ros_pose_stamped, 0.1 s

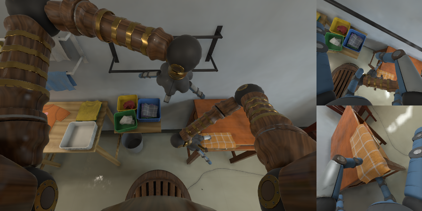R 416 -326 -8, 22 -76 -61, -1 62 -78, 60, tips 0 -40 179, 146 0 158, 0 39 179, -146 0 157. L 510 -61 442, 47 0 -88, 83 -33 45, 60, tips 0 39 179, 145 0 158, 0 -40 179, -146 0 158. Base. Head 0 54. Camera 110 -1 860, 58 0 -82, 0 -100 0
right_pose: {position: {x: 0.4161, y: -0.3260, z: -0.0077}, orientation: {x: -0.050, y: 0.895, z: -0.433, w: 0.097}}
right_gripper: {position: 0.0598}
right_thumb: {thumb_x: 0.0000, thumb_y: -0.0400, thumb_z: 0.1787}
right_index: {index_x: 0.1459, index_y: 0.0000, index_z: 0.1577}
right_middle: {middle_x: 0.0000, middle_y: 0.0395, middle_z: 0.1788}
right_ring: {ring_x: -0.1457, ring_y: 0.0000, ring_z: 0.1574}
left_pose: {position: {x: 0.5101, y: -0.0607, z: 0.4418}, orientation: {x: 0.790, y: 0.562, z: 0.200, w: 0.140}}
left_gripper: {position: 0.0595}
left_thumb: {thumb_x: 0.0000, thumb_y: 0.0395, thumb_z: 0.1790}
left_index: {index_x: 0.1454, index_y: 0.0000, index_z: 0.1580}
left_middle: {middle_x: 0.0001, middle_y: -0.0397, middle_z: 0.1789}
left_ring: {ring_x: -0.1459, ring_y: 0.0000, ring_z: 0.1577}
base: {forward: 0.0000, left: 0.0000, turn_left: 0.000}
head: {pan: -0.002, tilt: 0.951}

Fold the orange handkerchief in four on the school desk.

right_pose: {position: {x: 0.4151, y: -0.3248, z: -0.0064}, orientation: {x: -0.055, y: 0.893, z: -0.436, w: 0.098}}
right_gripper: {position: 0.0501}
right_thumb: {thumb_x: 0.0000, thumb_y: -0.0349, thumb_z: 0.1787}
right_index: {index_x: 0.1461, index_y: 0.0000, index_z: 0.1578}
right_middle: {middle_x: 0.0000, middle_y: 0.0345, middle_z: 0.1788}
right_ring: {ring_x: -0.1455, ring_y: 0.0000, ring_z: 0.1576}
left_pose: {position: {x: 0.5100, y: -0.0610, z: 0.4419}, orientation: {x: 0.790, y: 0.562, z: 0.200, w: 0.140}}
left_gripper: {position: 0.0597}
left_thumb: {thumb_x: 0.0000, thumb_y: 0.0396, thumb_z: 0.1790}
left_index: {index_x: 0.1457, index_y: 0.0000, index_z: 0.1577}
left_middle: {middle_x: 0.0000, middle_y: -0.0398, middle_z: 0.1788}
left_ring: {ring_x: -0.1459, ring_y: 0.0000, ring_z: 0.1578}
